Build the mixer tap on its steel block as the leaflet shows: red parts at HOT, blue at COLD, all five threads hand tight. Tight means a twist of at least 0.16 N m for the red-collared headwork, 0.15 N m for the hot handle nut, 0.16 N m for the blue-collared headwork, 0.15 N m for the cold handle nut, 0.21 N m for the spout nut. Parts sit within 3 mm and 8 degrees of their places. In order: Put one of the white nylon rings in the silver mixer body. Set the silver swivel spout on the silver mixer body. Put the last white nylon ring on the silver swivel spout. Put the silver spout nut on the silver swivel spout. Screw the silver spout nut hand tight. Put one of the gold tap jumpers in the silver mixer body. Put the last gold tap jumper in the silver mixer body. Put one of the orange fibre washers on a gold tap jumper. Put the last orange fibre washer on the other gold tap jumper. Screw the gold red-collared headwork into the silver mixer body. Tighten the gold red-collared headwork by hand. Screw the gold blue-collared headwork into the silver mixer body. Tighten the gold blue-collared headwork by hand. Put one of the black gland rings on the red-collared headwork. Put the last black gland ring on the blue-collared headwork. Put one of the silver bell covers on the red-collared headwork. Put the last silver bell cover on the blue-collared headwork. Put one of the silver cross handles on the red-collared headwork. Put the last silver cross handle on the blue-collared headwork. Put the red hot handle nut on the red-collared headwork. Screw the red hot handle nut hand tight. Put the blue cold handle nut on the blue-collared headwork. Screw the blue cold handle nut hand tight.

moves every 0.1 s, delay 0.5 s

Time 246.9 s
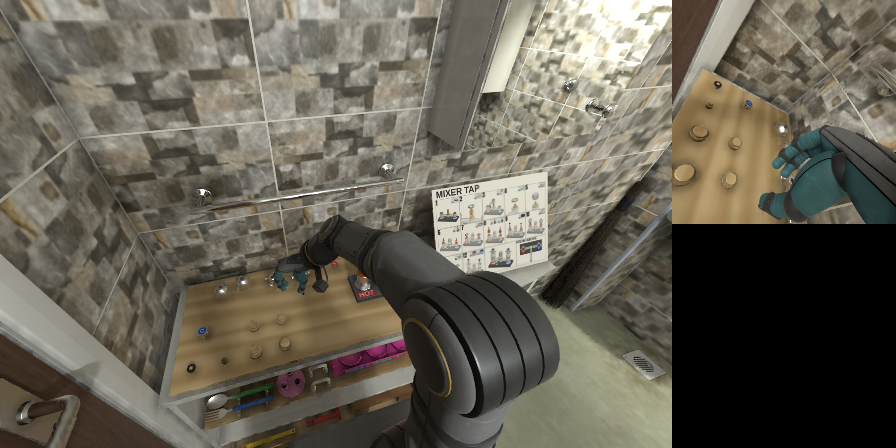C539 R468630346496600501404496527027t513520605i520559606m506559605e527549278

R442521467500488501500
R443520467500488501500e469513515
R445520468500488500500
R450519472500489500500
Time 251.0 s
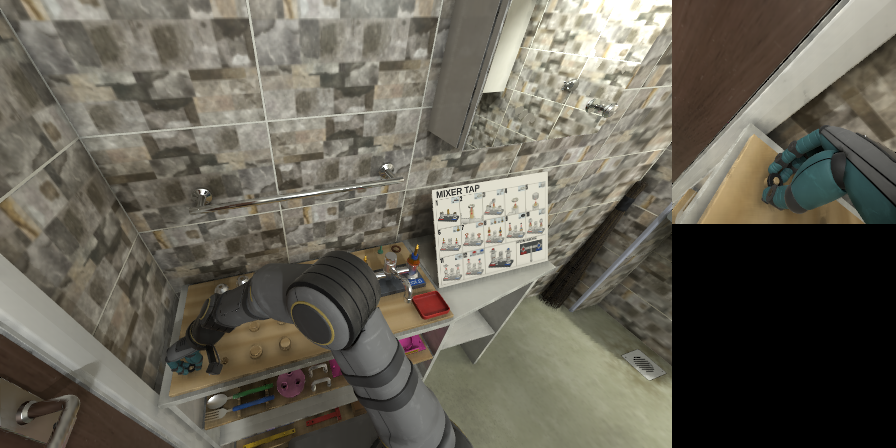C539 R418658318496600500400496491013t512525605i521550606m506553606e501563296

R522471511500504500500i499495499
R534470517500506500500
R545471522499508500500
R554474526499509500500
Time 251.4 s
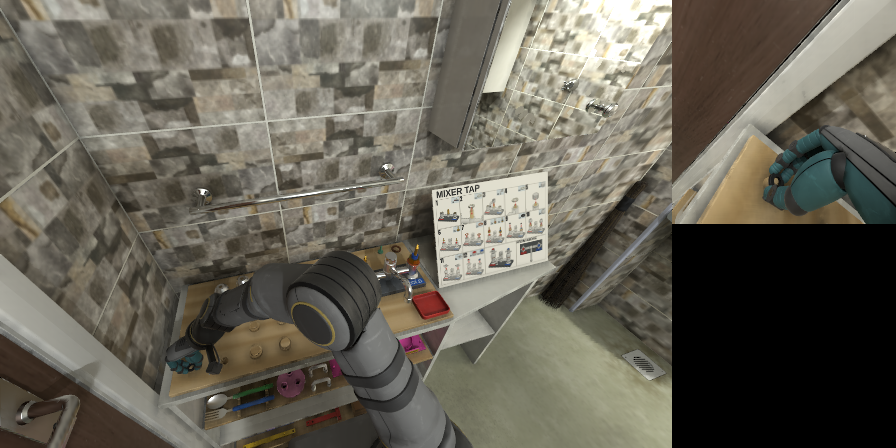C539 R418656317496600500400496491011t513527604i520550606m505552605e502562295

R559478529500510500500
R562481530500510500500
R563483531500510499500
R563485531500510499500
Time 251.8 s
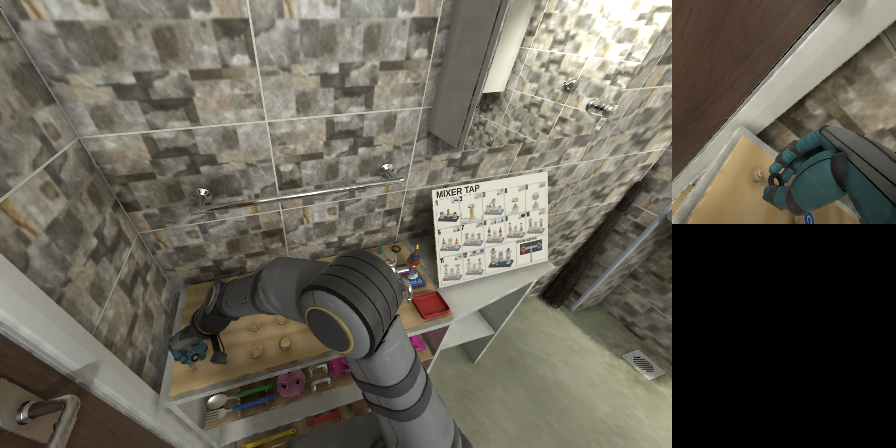C539 R426647321495600500400495496011t513527604i520550606m505552605e510556290

R563486531499510499500
R563486531499510500500
R564486531499510500500
R564486532500510499500
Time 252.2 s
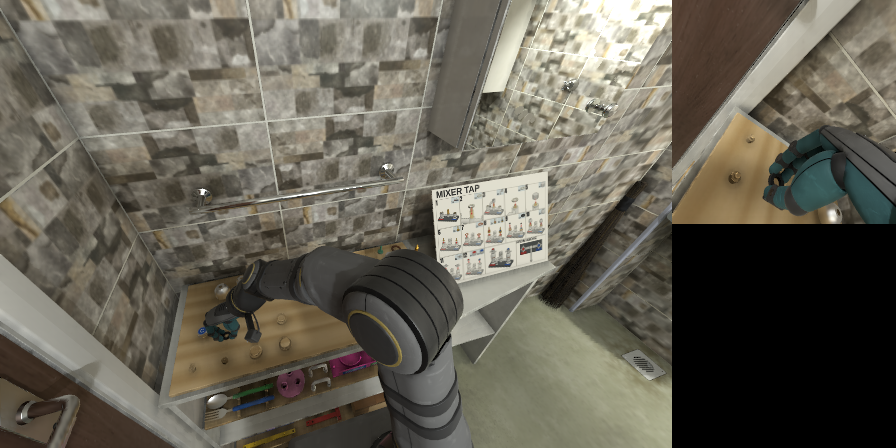C539 R445640330495600501400495507011t513527604i520550606m505552605e520551283

R564486531500509499500
R563486531500510499500t500508498
R563486531500510500500
R563486531500510500500
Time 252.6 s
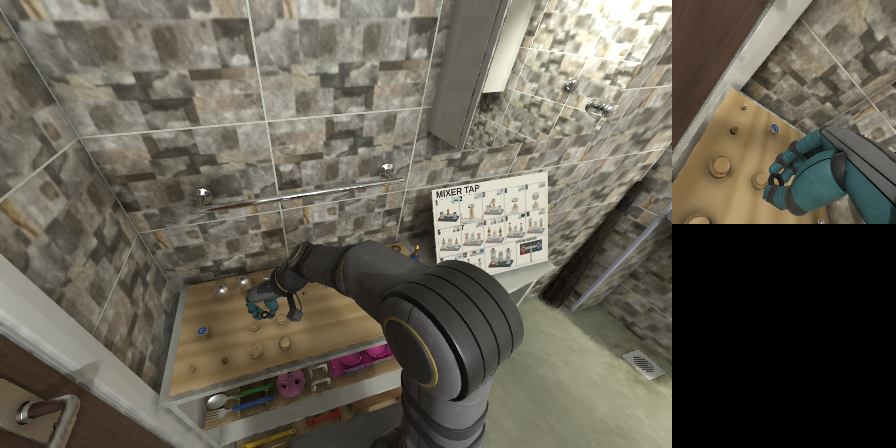C539 R465635340495600501402495518011t513527604i520550606m505552605e526549279

R563487531500510499500
R563487531500510499500
R563486531500510499500
R563486531500510500500
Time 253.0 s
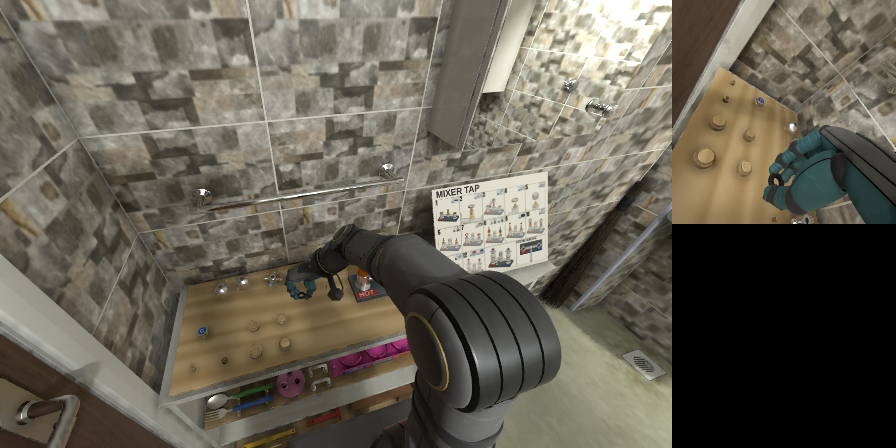C539 R489630351495600501405495531011t512527604i520550606m505552605e529549277

R563486531500510500500
R563486531500510500500
R563487531500510499500
R563488531500510499500
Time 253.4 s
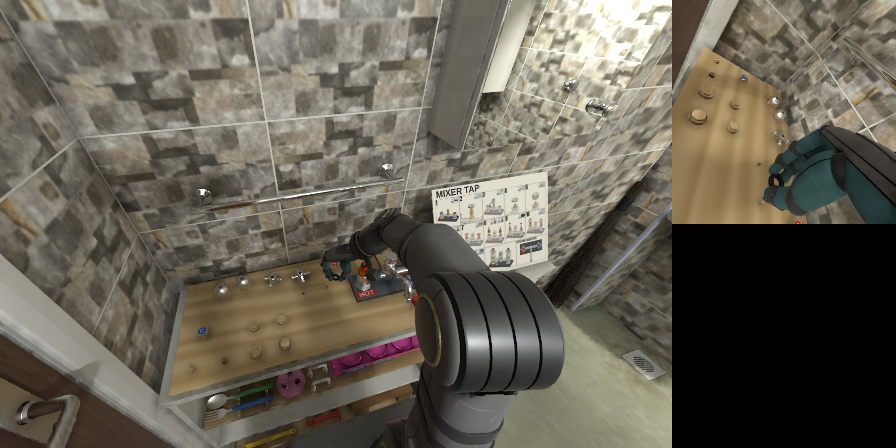C539 R507626360496600502408495540011t512527605i520550606m505552605e531549281

R562491530500510499500e509514533
R561494530500510500500
R555499527501509500500
R547506523501507500500
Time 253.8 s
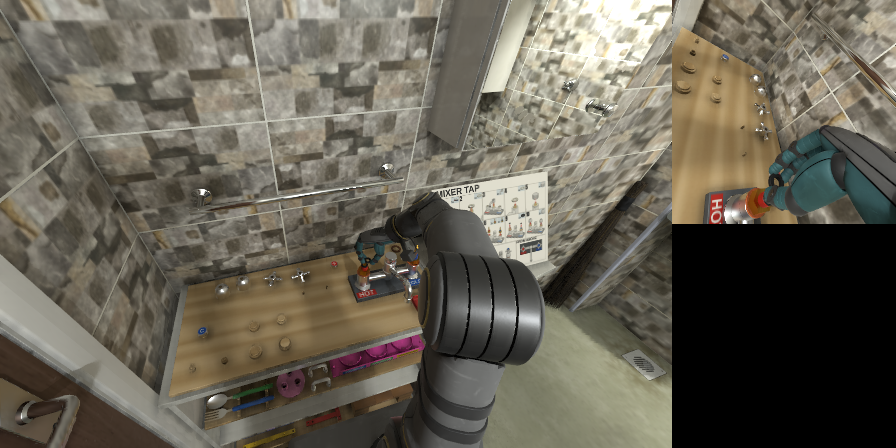C539 R527621370496600502413495550011t512527605i520550606m505552605e534551289

R535512517501505499500
R522516511
R511514506500502500500
R504509502500501500500
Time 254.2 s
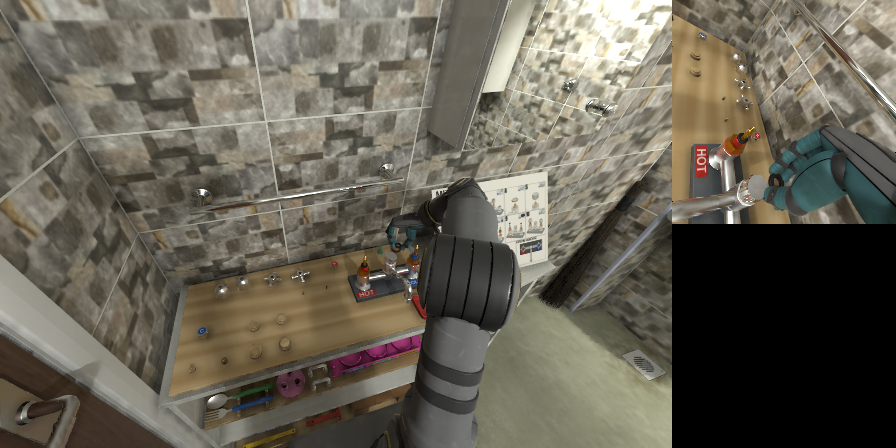C539 R550618381496600502420496560011t512527605i520550606m505552605e537557300

hold
hold
hold
hold
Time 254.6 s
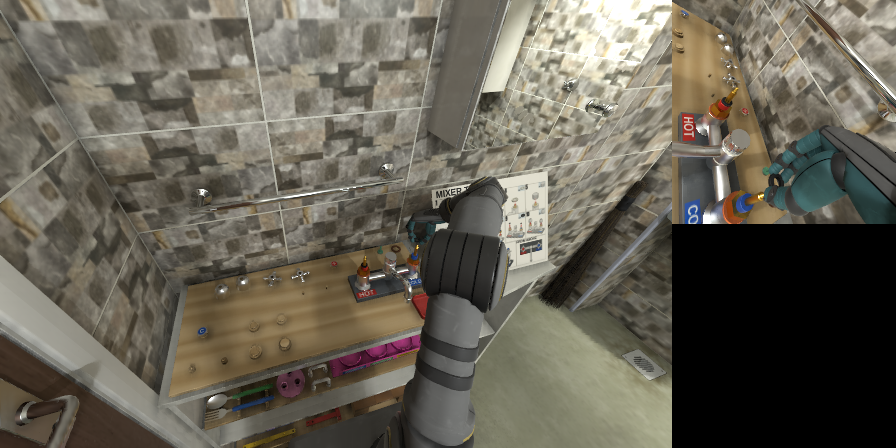C539 R559622385497600503423496563011t512527605i520550606m505552605e541561306

hold
hold
hold
R499500500
hold
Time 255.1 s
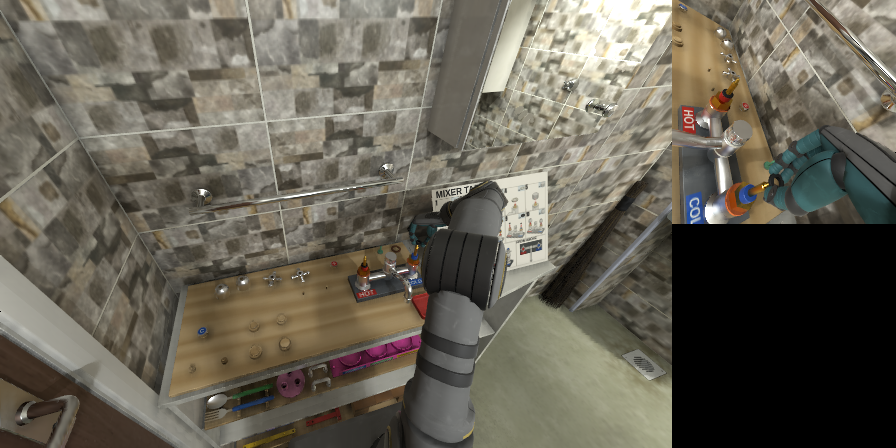C539 R560624385497600503423496564011t512527605i520550606m505552605e541561306

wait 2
R500501500
R500502500
R500504500
R500505500
R500506500
R500506500
R500506500
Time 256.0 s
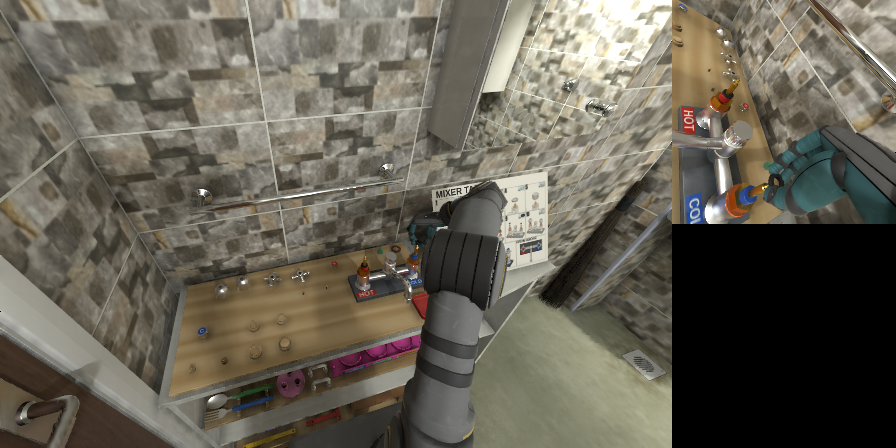C539 R559624385497600503423496564011t512527605i520550606m505552605e541561306

R500505500
R500505500
R500504500
R499503500
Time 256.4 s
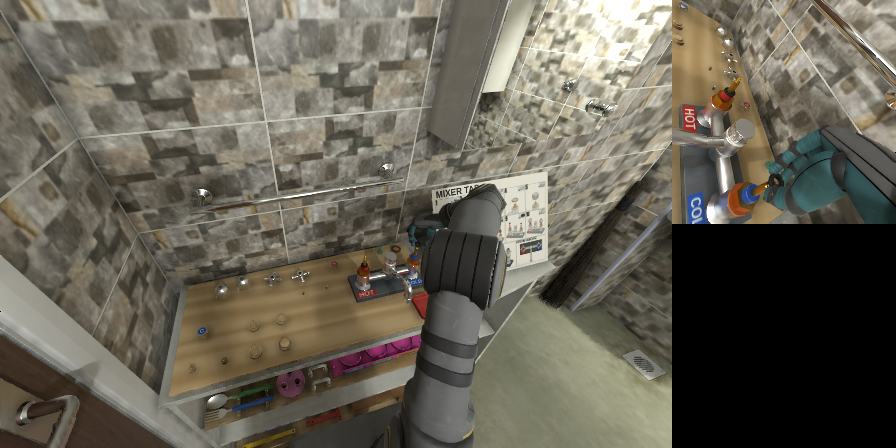C539 R559626385497600503423496564011t512527605i520550606m505552605e541561306

R500502500
hold
R501500500
R502500501
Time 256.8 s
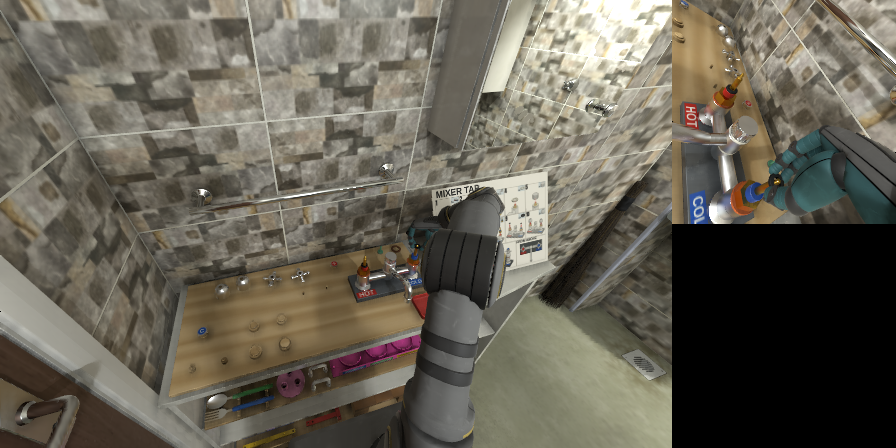C539 R559628385497600503423496564011t512527605i520550606m505552605e541562307

R501501501
R500501502i499495498m500495498
hold
R499501501
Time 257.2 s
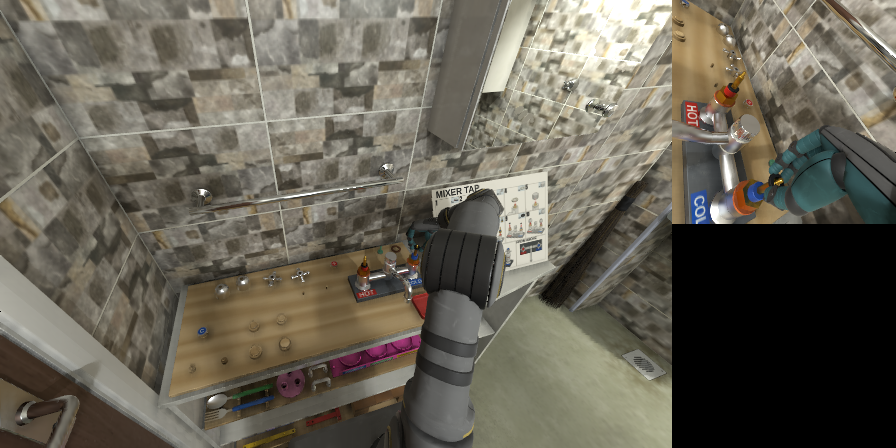C539 R559628385497600503423496564011t512527605i520550606m505552605e541562307

R499501500
R499501499
R500501499
hold
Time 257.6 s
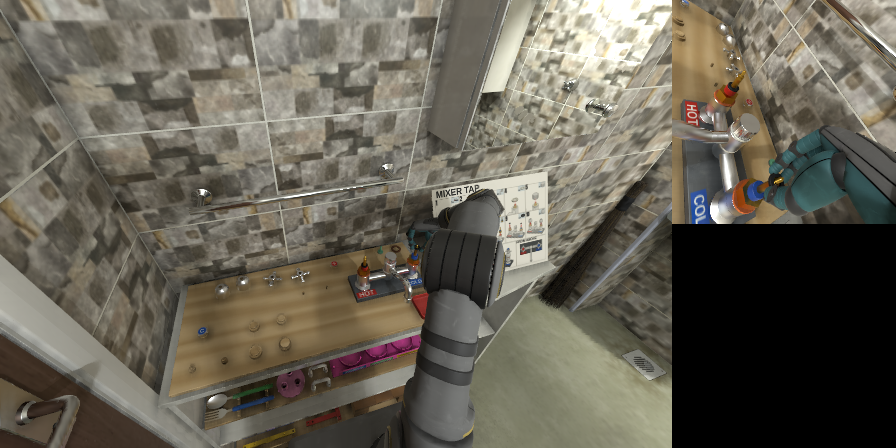C539 R559628385497600503423496564011t512527605i520550606m505552605e541562307

R501500500
R501501501
R500503501
R500505501
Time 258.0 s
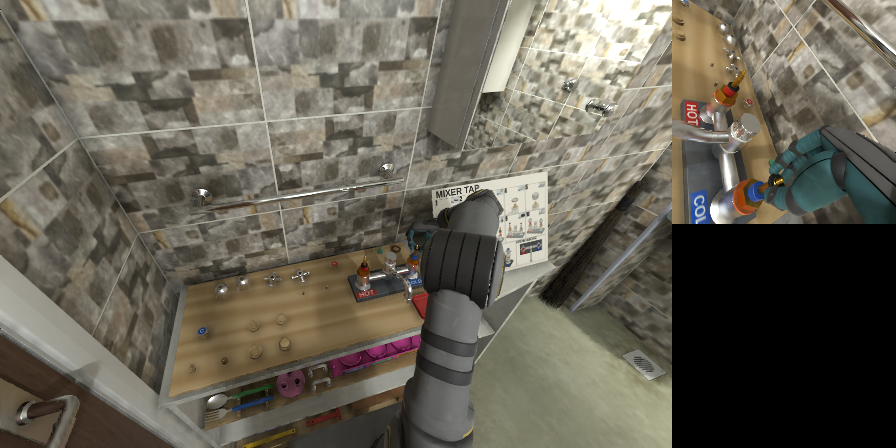C539 R559629385497600503423496564011t512527605i520549605m505552605e541562307

R500507500
R500507500
R500508500
R500508500
R500508500
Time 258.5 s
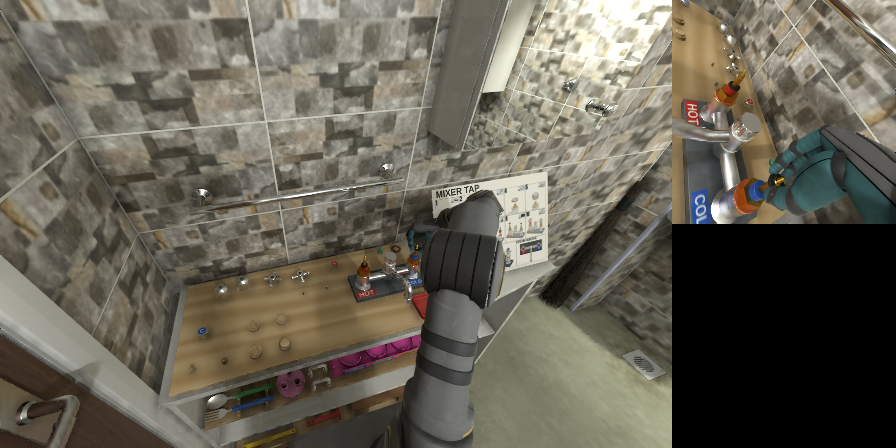C539 R559629385497600503423496564011t512527605i520549605m505552605e541562307

R500507500
R500507500
R500507500
hold
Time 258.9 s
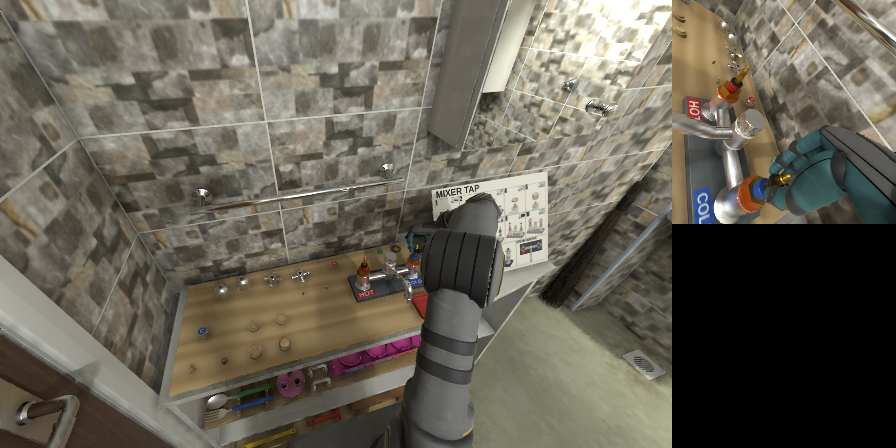C539 R559632385497600503423496564011t512527605i520549605m505552605e542563308

R500503501
hold
hold
hold
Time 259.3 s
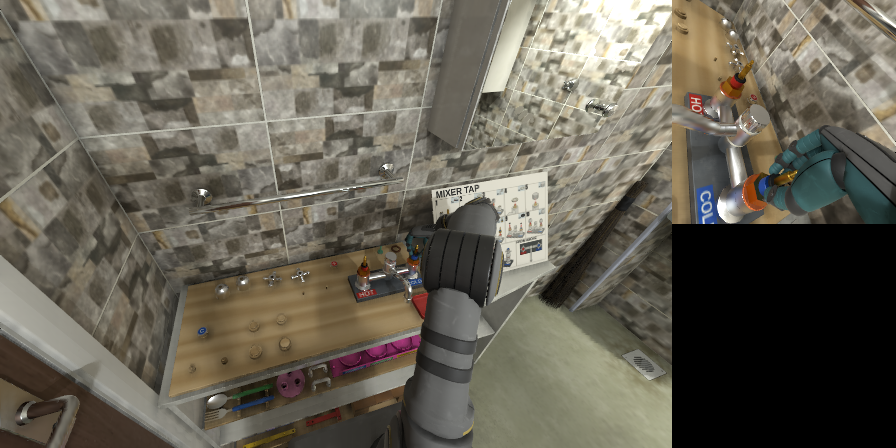C539 R559635385497600503423496564011t512527605i520549605m505552605e542563308

R500501500t501505499i500498499m500498499
Rt499500500i500500501m500499500
R500500500t500499500i500501500m500501500
Rt500498500i500502500m500502500
R500498501t500498500m500503500
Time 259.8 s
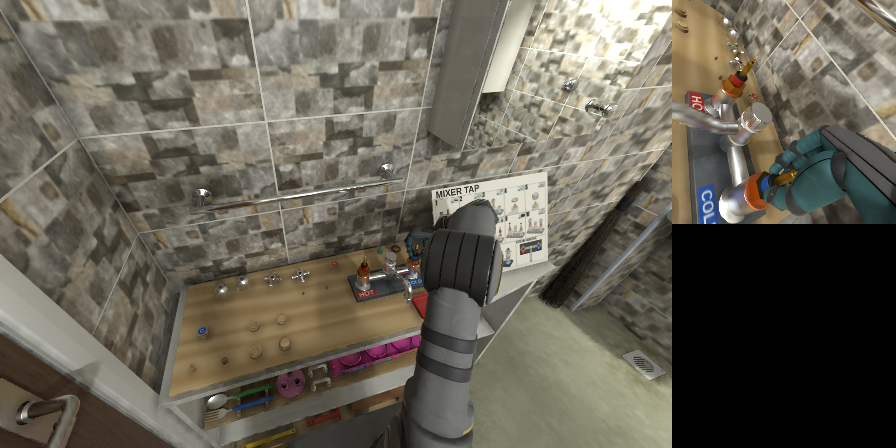C539 R559635385497600503423496564011t512527605i520549605m505552605e542563309

R500497501t500497500i500503500m500503500
R500492501t501493500i500510500m500508500
R500485500t501488500i500514500m500513500
R500474500t501485500i500517500m500516500
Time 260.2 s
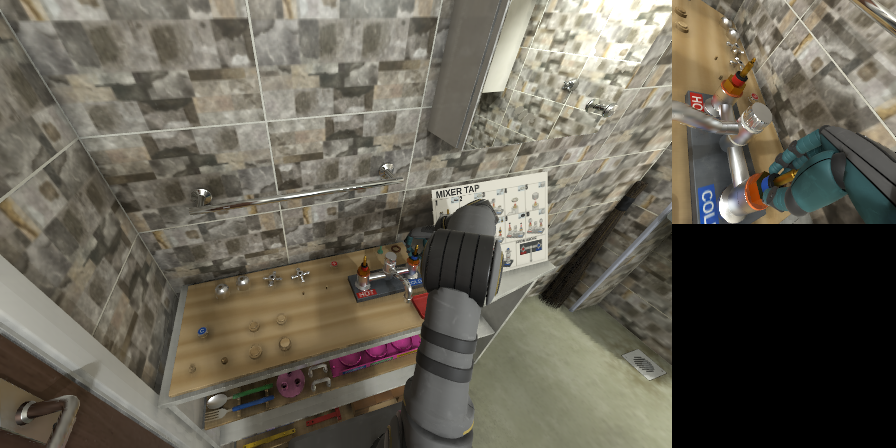C539 R559635385497600503423496564014t512525605i520551606m505553605e542563308

R498463500500499500500m500511500
R490454498500497500500m500505500
R478451495500496500500
R461460490500494500500
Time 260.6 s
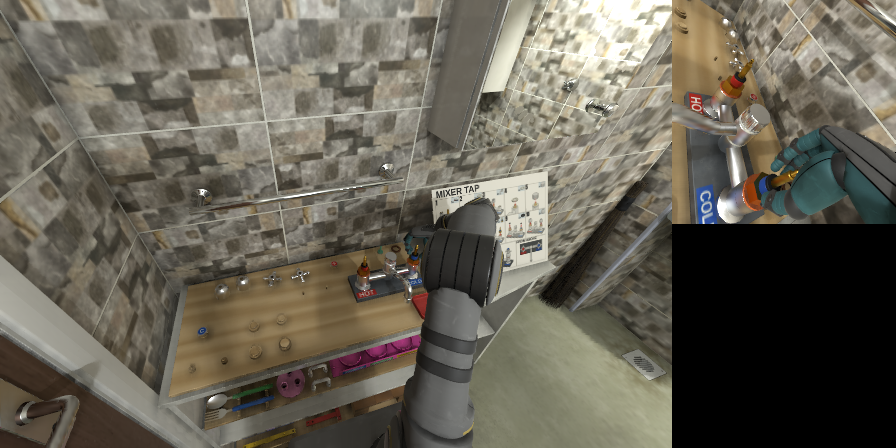C539 R559632385497600503423496564034t512516605i520562606m505564605e542563308

R446474487499494500500
R436491484499493499500
R432503484499493499500
R432512483499494500500
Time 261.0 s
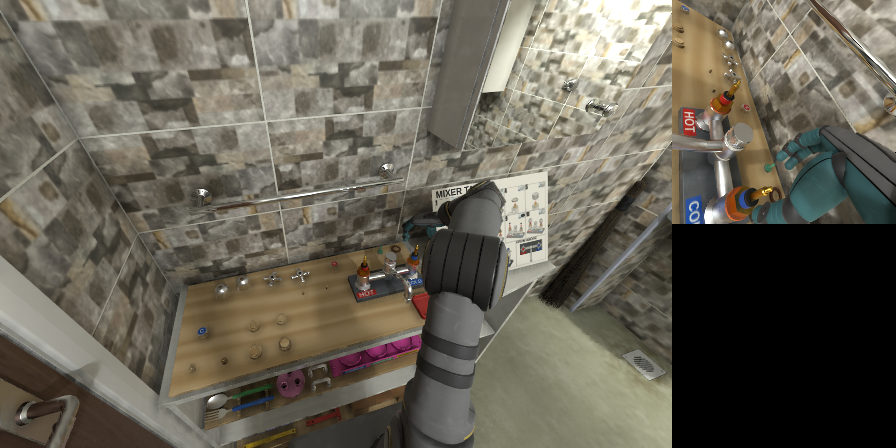C539 R555618384497600503421496562051t513507605i520571606m505571605e540560304

R433518483499494500500
R433520484499494500500
R434521484500493500500
R433522484500493500500
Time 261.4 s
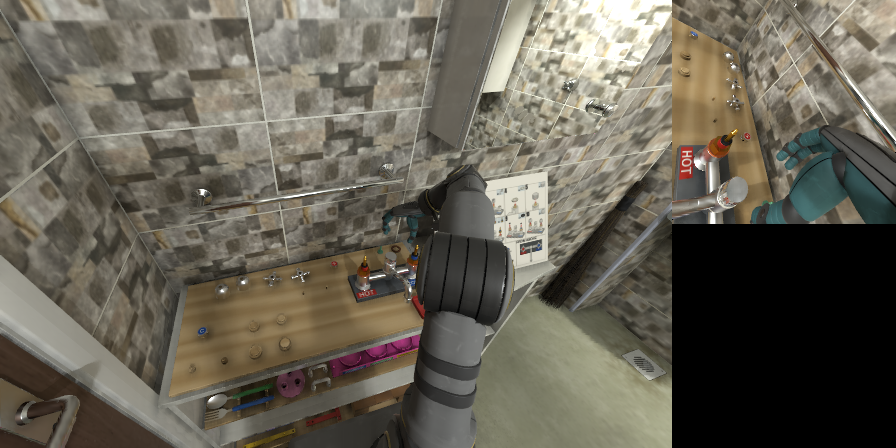C539 R538614380498600502418497556052t513507605i520571606m505571605e534554295

R434522483500493500500
R433522483500493499500
R434521484499493499500
R434521484500493500500
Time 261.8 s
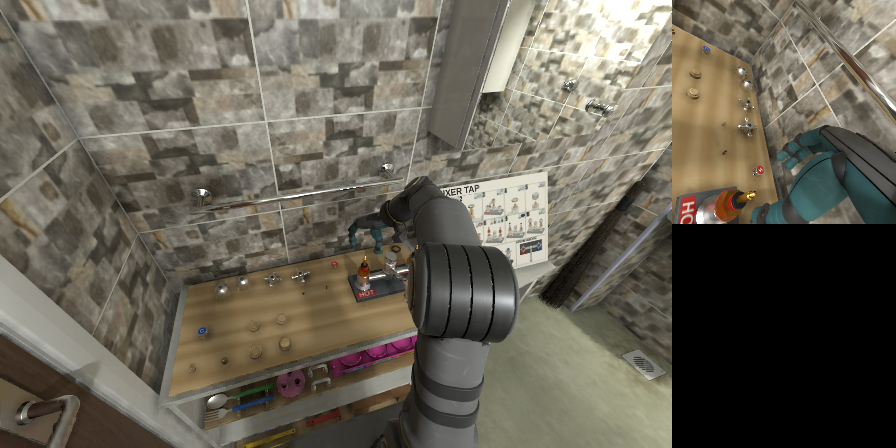C539 R515620375498600501414498551052t513507605i520571606m505571605e530552290

R434522484500494500500
R433522484500494500500e479506508
R433522483500494500500
R433521484500494500500
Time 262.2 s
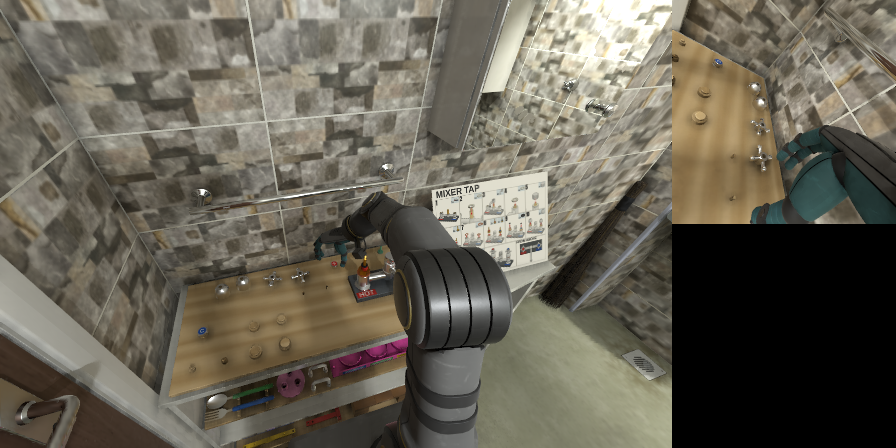C539 R493627370499600501410498543052t513507605i520571606m505571605e527552289

R434522484500493500500
R436522484500493500500
R438522484500494500500
R444520486500495500500
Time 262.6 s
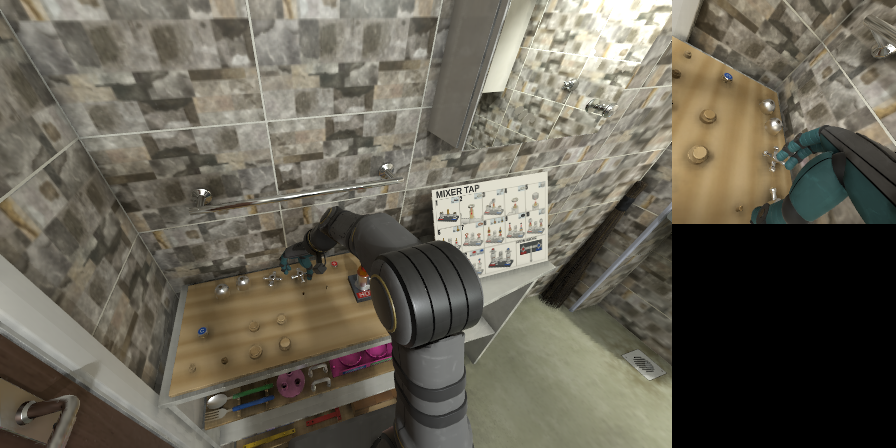C539 R468636364499600500407499536052t513507605i520571606m505571605e520553292

R452518488500496500500
R464516491500497500500
R475515494
R486510497
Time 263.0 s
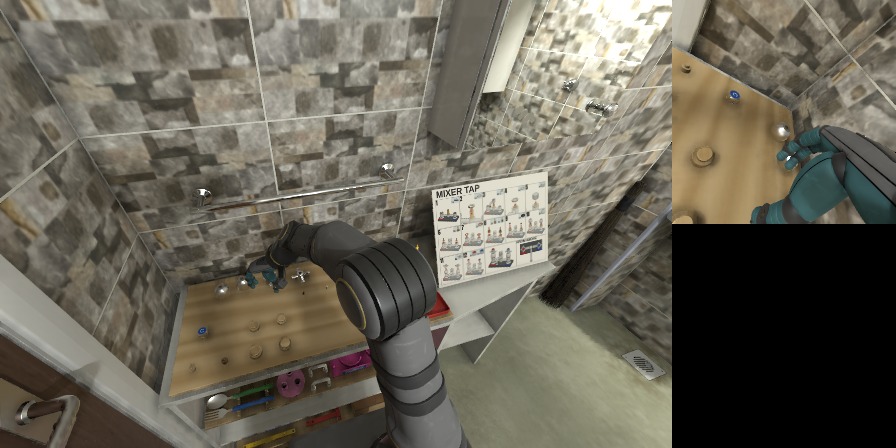C539 R450642360500600500405500530052t513507605i520571606m505571605e512558296

hold
hold
R500500500
hold
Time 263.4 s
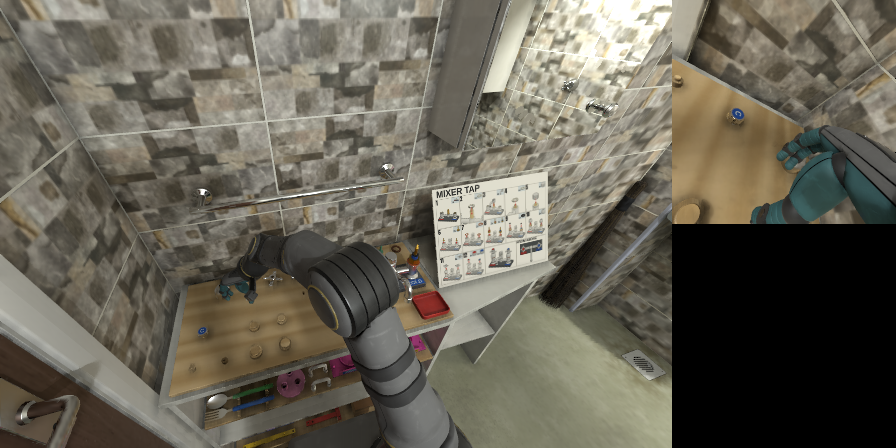C539 R436648356501600500403501526052t513507605i520571606m505571605e505563299

hold
R501494501
R501488504
R500487514500502500500
R498490524500505500500
R497496535500509500500
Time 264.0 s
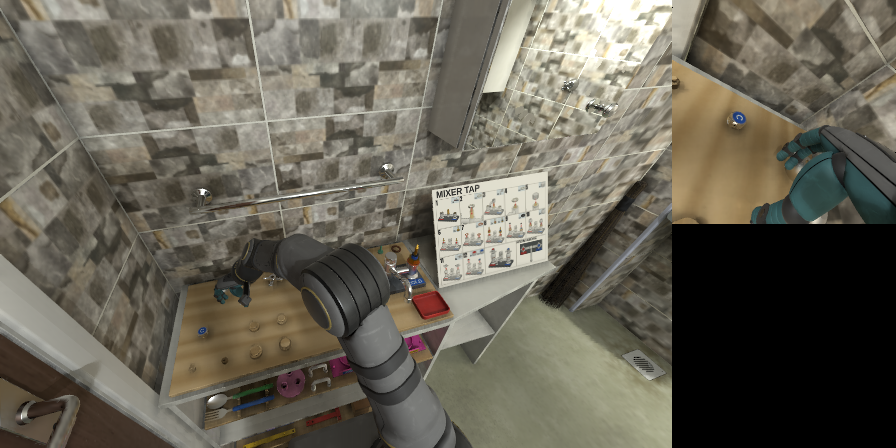C539 R434649356500600500403500526052t513507605i520571606m505571605e504563300

R496500541500511500500
R496503542500511501500
R496505538500510501500
R498508530
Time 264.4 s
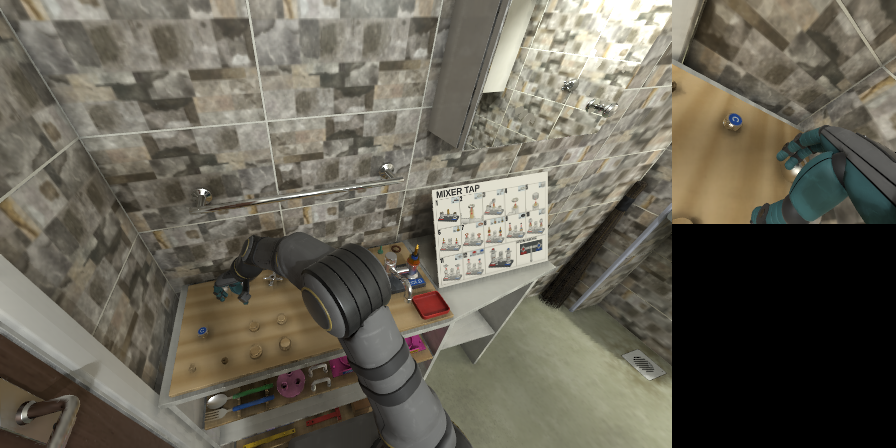C539 R434646358500600500404500527052t513507605i520571606m505571605e504564300

R499509520501504500500
R500507511
R500504505
hold
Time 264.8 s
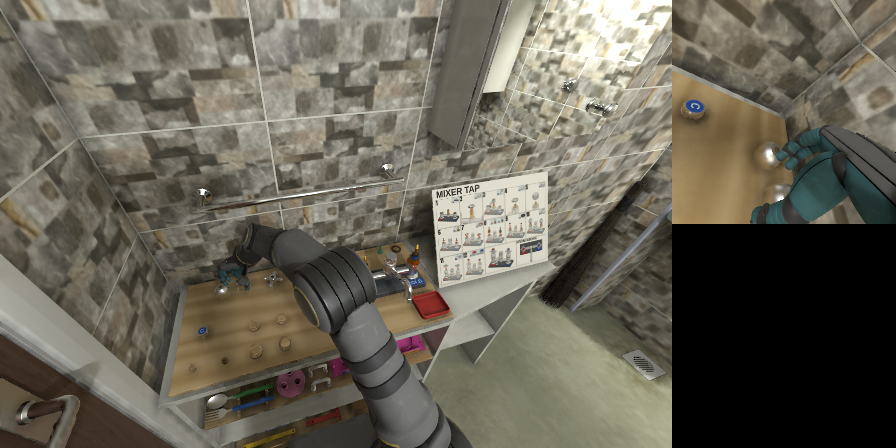C539 R433647371500600499407500538052t513507605i520571606m505571605e499571306

hold
hold
R501505501
R501510503
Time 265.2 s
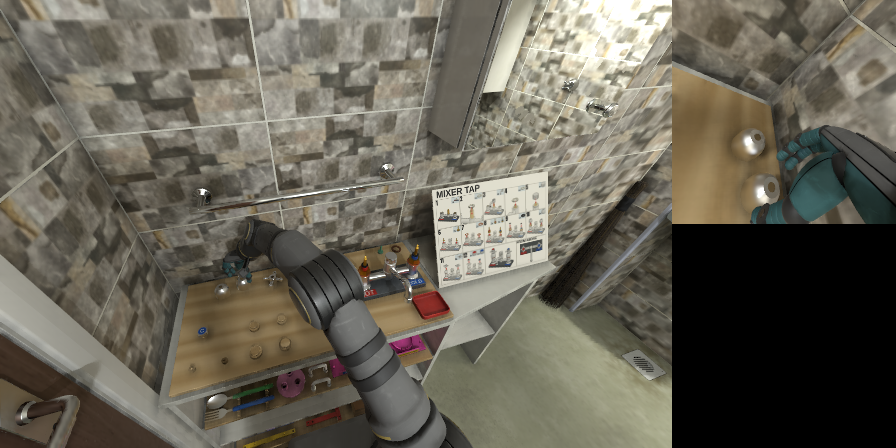C539 R432649377500600500409500542052t513507605i520571606m505571605e498574308

R501517503
R501519503
R501518501e496508504
R501514501
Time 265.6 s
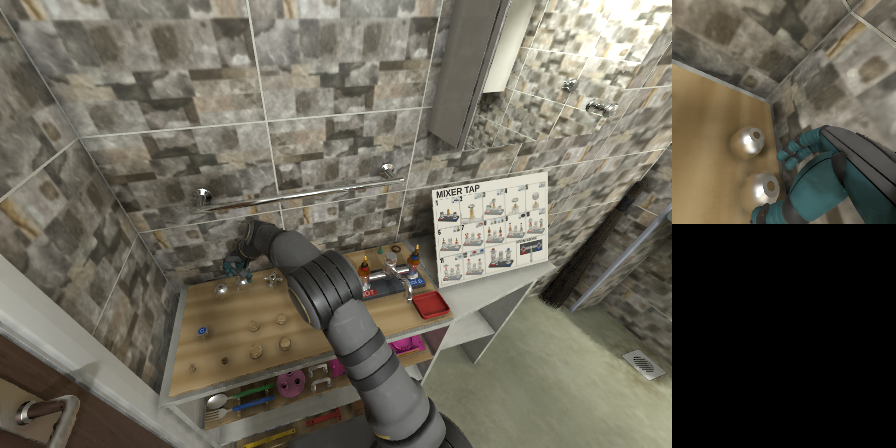C539 R432650378500600500409500542052t513507605i520571606m505571605e498575309

R501509500
hold
hold
hold
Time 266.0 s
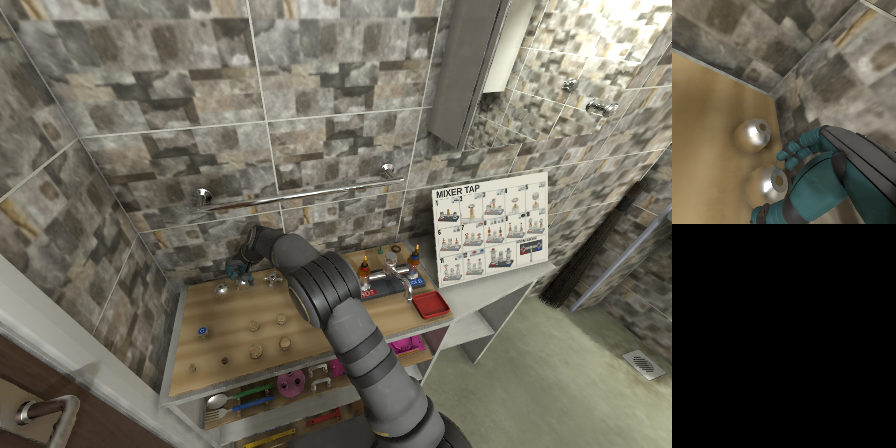C539 R432656378500600500409500542052t513507605i520571606m505571605e497577311

hold
hold
hold
hold
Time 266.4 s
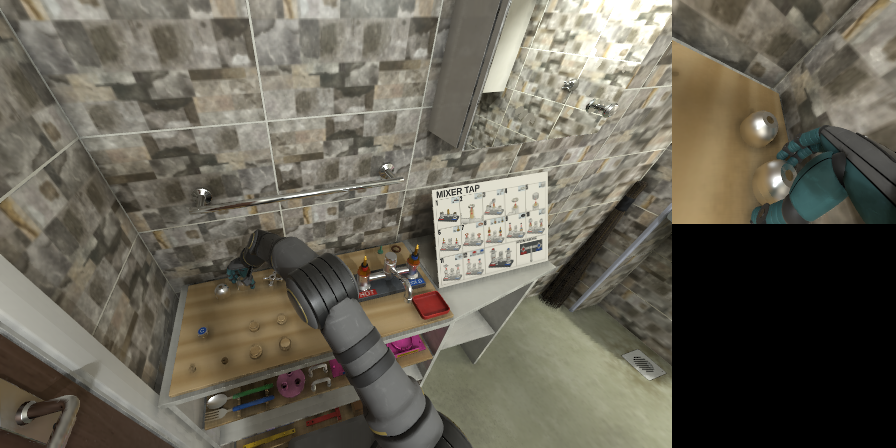C539 R432658378500600500409500542052t513507605i520571606m505571605e497578311

R501498500
hold
hold
hold
R501500501
R500501501
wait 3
Rt500501500i500498500m500497500
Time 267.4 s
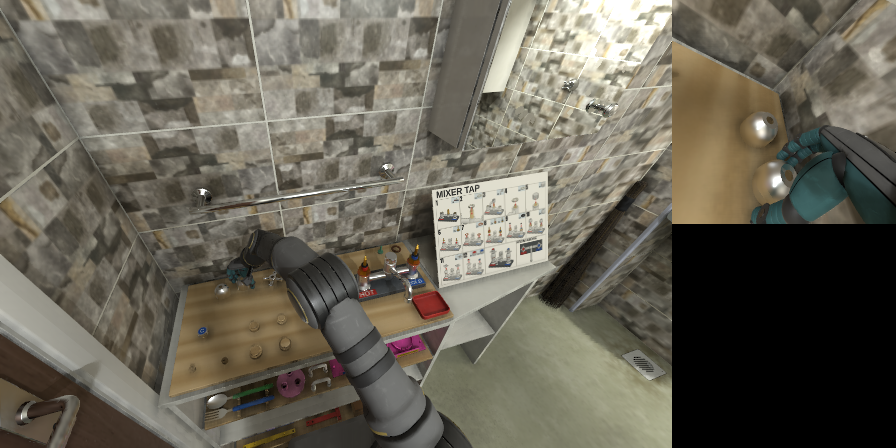C539 R432658378500600500409500542052t513507605i520571606m505571605e497578311

Rt500504500i500496500m500495500
Ri500496500m500495500
Ri500495500m500495500
Rt500503500i500495500m500495500
Rt500503500i500495500m500495500
Rt500504500i500494500m500495500
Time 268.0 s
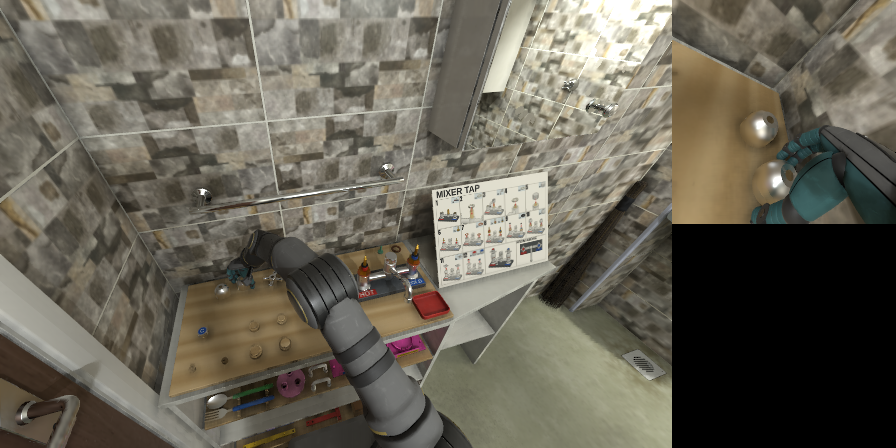C539 R432658379500600500409500542050t513507605i520570606m505570605e497579311

Rt500500499i500494500m500499500
Rt500501500i500499500m500499500
Rt500507499i499498499m500497499
Rt501514498i499496499m500494498
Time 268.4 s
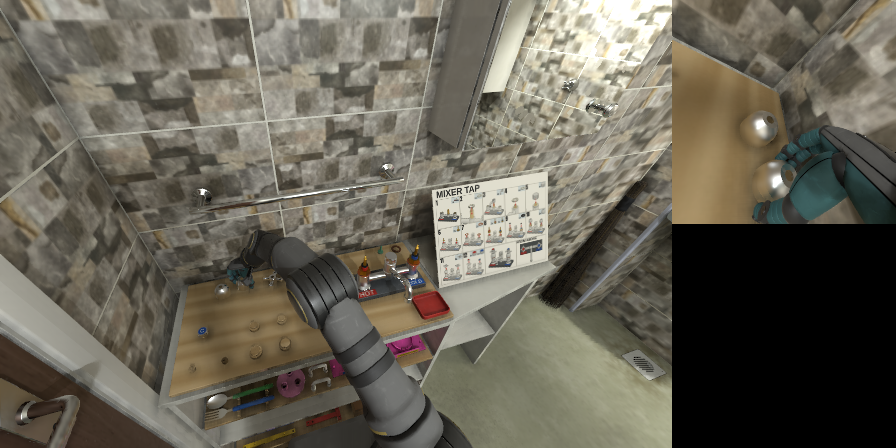C539 R432658379500600500409500542040t513511605i520565606m505564606e497579311

Rt501516498i499494499m500493498
R501498500t501514498
R502493500t501515498i499492499m500492498
R504487500
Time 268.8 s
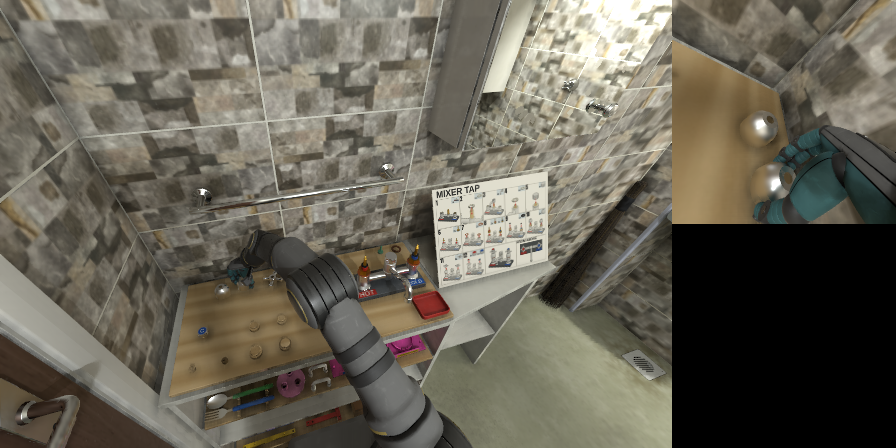C539 R432658379500600500409500542038t513511605i521561606m505562606e497579311

R513482500
R524478500500501500500
R537474500500503500500
R547471499500504500500
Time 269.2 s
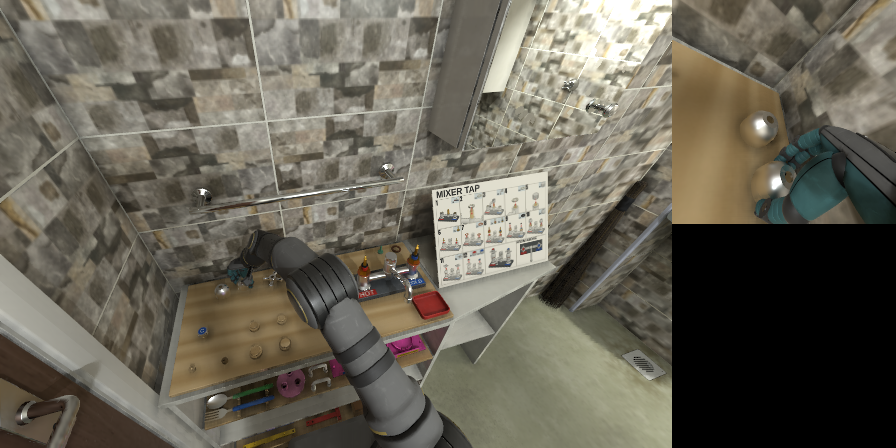C539 R432658379500600500409500542035t513513605i520562606m505562605e497578311

R555469498500505500500
R561468498499505500500
R564468498499505500500
R565468498499505499500
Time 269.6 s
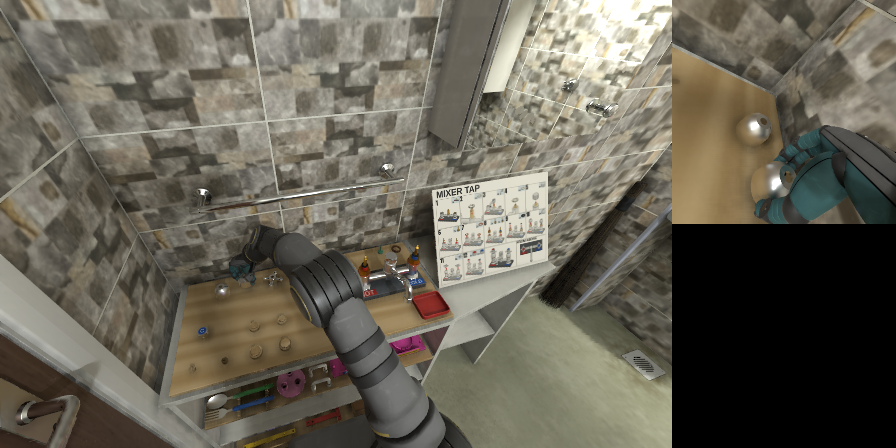C539 R437652378500600500410500543035t513513605i520561606m505561605e501572309

R565468498500505499500
R565468498500505499500
R565468499499505500500
R565468499499505500500
